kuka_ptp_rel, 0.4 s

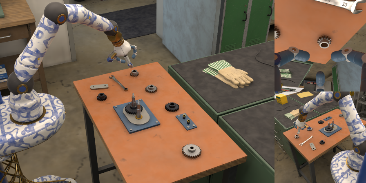R joints 1 29 20 98 -20 29 -51, 622 145 99, 41 11 -90, 13 98 18, 46, tips 0 -31 133, 27 16 132, -27 16 133. Torso joints 510. Base. Camera 17 -1437 1078, 31 76 -57, 92 -39 -2

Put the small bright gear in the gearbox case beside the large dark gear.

PTP_REL {A1 -1.87, A2 1.52, A3 -1.13, A4 0.56, A5 -2.48, A6 -3.29, A7 0.49}
GRIP(46.5)
